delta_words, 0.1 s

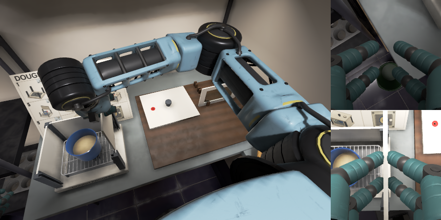R -193 368 296, -15 87 48, 96 1 29, 0, tips 18 -8 130, 19 7 130, -19 8 131, -19 -7 131. L -521 569 82, 9 87 48, 97 3 -24, 16, tips 19 16 131, 19 -16 131, -19 -16 131, -19 16 131. Base. Head -32 52. Camera 658, 0 78 62, 100 0 0

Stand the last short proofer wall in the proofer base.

R down 11 near 1 tipaway 0t500516492i500475485m500473484r500527483 L open 1t500500500i500499500m500500500r500501500 B500500500 E501500
